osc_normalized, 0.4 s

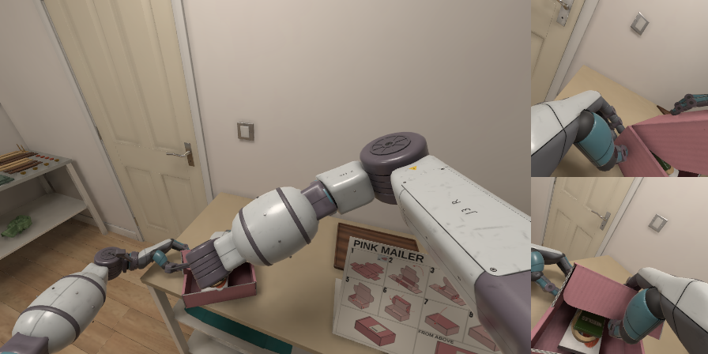R 625 68 936, 17 -2 -98, 97 -17 17, 65, tips 28 38 152, 30 122 154, 6 126 153. L 712 214 843, -34 -84 -42, -93 36 1, 20, tips 20 -35 152, 30 -77 154, 6 -73 154. Base. Camera 153 -12 1542, 85 -11 -52, -13 -99 0

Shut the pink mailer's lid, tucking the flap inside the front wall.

[0.000, 0.000, 0.000, 0.000, 0.000, 0.000, 0.22, 0.000, 0.000, 0.000, 0.000, 0.000, 0.000, 0.000, 0.000, 0.000, 0.042, 0.074, 0.008, 0.000, 0.000, 0.000, 0.58, -0.003, 0.035, 0.008, 0.000, -0.048, 0.008, -0.001, -0.072, 0.006, 0.000, 0.000, 0.000]
